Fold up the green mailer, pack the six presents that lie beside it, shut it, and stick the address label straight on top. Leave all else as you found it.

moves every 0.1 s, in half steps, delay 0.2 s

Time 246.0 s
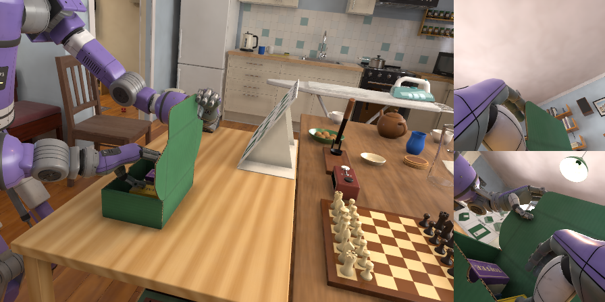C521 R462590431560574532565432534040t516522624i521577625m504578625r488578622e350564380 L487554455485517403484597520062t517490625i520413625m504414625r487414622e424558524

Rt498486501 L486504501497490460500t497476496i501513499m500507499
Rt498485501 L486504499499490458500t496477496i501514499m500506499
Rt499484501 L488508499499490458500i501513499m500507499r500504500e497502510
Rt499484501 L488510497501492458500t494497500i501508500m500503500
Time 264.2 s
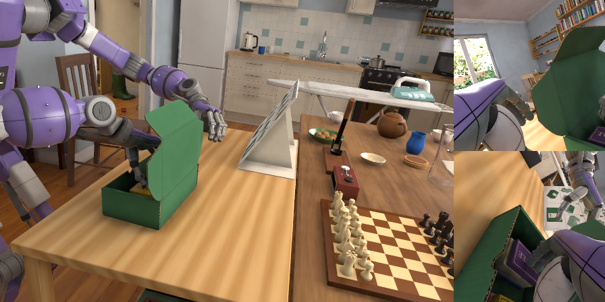C521 R464594438542589481549495587066t513506624i521587625m504587625r487588621e378546377 L493579476506580440440551561047t515484624i521422625m504422625r487422622e419546565

Rt506501501 L472502506
Rt507501501 L455500513
Rt508502501i502501501 L447500510
L446498498
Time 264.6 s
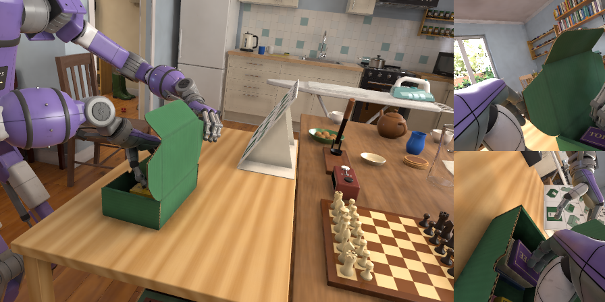C521 R464594439542588480549496587067t511505624i520587625m504587625r487588621e378546377 L489579476506580440440551562047t515484624i521422625m504422625r487422622e417546568

Rt509502501 L454492475i500502500
Rt509503501 L461486457i501503500e520466505
R498522496t510503501i502502500 L476480444e531470490
Rt510503501 L490478443
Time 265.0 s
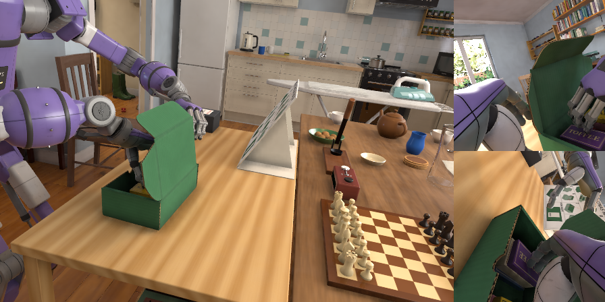C521 R464594439543588480549495587067t512505624i520587626m504587625r487588621e378546377 L478578476507580440440551561048t515484624i520421625m504422625r487422622e413542575

Rt511503501 L499486460
L503496488i501498500
Rt512503501 L514506527i501497500e493498512
L526516554i501496500e481504519
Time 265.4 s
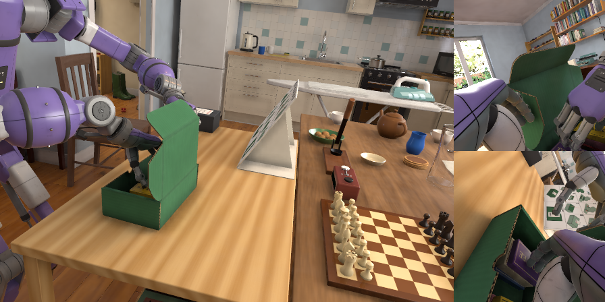C521 R464594439543588480549496587067t512506624i521588625m504587625r487588621e378546377 L475575466506580440440551562046t515485625i521425625m504422625r487422622e418539572

Rt513503500 L523514546
Li500498500
Rt513503500
Li499500500
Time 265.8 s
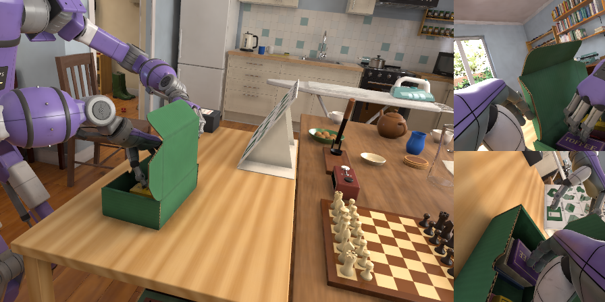C521 R464594439543588480549496587067t513506625i521588625m504587625r487588621e379546377 L478577474506580440440551562048t515485625i522422625m504422625r487422622e415540574

Rt514503500
hold
hold
L504502500i500501500
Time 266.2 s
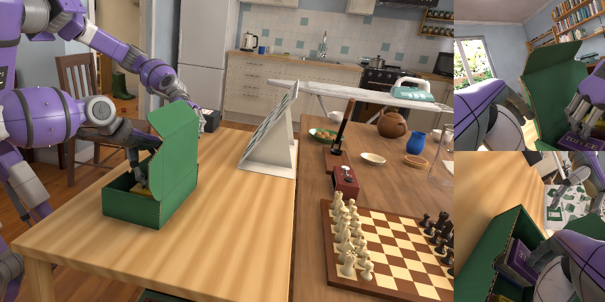C521 R464594439543588480549496587067t513506624i521588625m504587625r487588621e379546377 L478577474506580440440551562048t515485625i521422625m504422625r487422622e415540574

Rt515503501
hold
hold
hold
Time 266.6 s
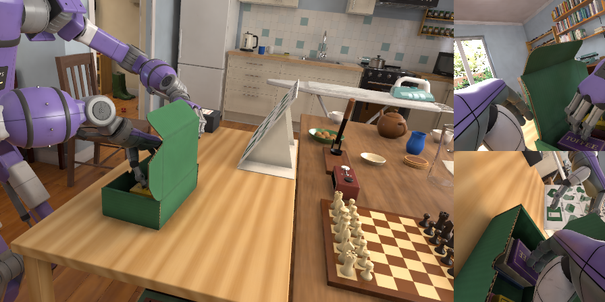C521 R464594439543588480549496587067t514506624i522588625m504587625r487588621e379546377 L478577474506580440440551562047t515485625i521422625m504422625r487422622e415540574

R498498498t515503500 L477492520513510489500
R496468494506500502500 L451484539526518478500
R482430477516504501500i499499500 L438480526532524472500
R465406453524512502500t496501500i499498500m500497500r500497500e454452443 L434486491532526470500t500503500i500497500m500497500r500496500
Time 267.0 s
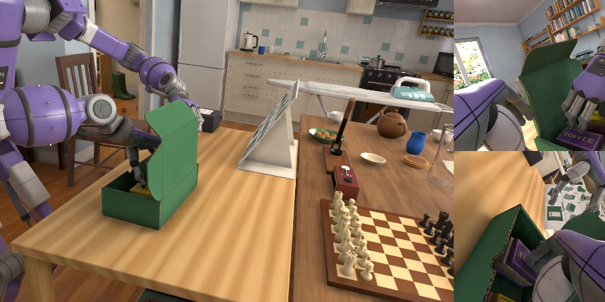C521 R464592438541589480549497587065t522507625i522589626m504587625r487588621e379546377 L475576477508583445446550567047t515485625i521422625m504422625r487422622e415538576

R455418431528514504500t489503500i499492500m500495500r500495500 L448502444532526470500t500508500i500491500m500491500r500491500
R454434413528514504500t489503500i500490500m500495500r500495500 L466516411534524470500t500509500i500491500m500491500r500491500
R455446399530516504500t493503500i500495500m500495500r500495500 L484522391534524470500
R462452391530516504500t497503500i500497500m500495500r500495500 L498522388532524470500
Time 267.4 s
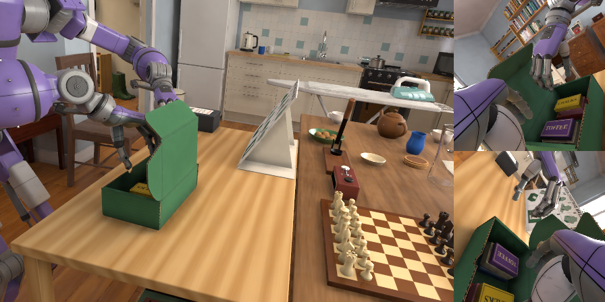C521 R457575428539592491556484581058t520510625i521583626m504584625r487584621e370537367 L464575473519591463470541586058t515490625i521416625m504416625r487416622e415532579

R486452391532518504500t499503500m500496500r500496500 L504528388530524470500
R517446397536520505500t499503500 L504538392532524470500
R558446418536520505500t500503500i500497500 L502560410532524472500e536518390
R584460440534518504500t500511498i500493499m500496499 L502574436528520474500e520514417
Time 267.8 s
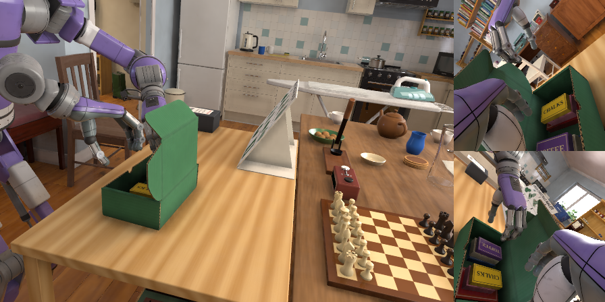C521 R451564406536593508566469568050t515514625i521578626m504578625r488579622e352527357 L464581449534592481494523597066t515494625i521413625m504413625r487413622e427543557

R582496440534518504500t500501500i500500499m499500500 L500554466517514483500e507512452
R561536428534520504500t500498500i500503500m500501500 L499520490
R527574424530518504500
R502592436528516504500
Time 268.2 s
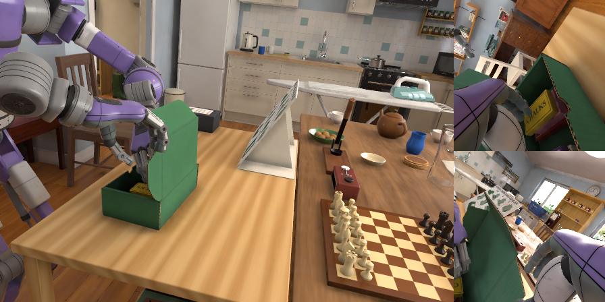C521 R467560392535590527575456549042t515519624i521575625m504577625r488579622e359529359 L465592438545589491508506600066t515494625i521413625m504413625r487412622e432546539

R495588486532520504500
R498570532538524505500e483546519
R499540536526516504500
hold
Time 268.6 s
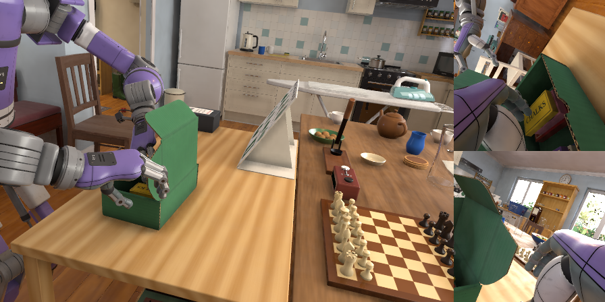C521 R469576384537583543582450526047t515516624i521578625m504578625r488579622e360540364 L464592438545589491508506599066t515494625i521413625m504413625r487412622e432546539

hold
hold
hold
hold
hold
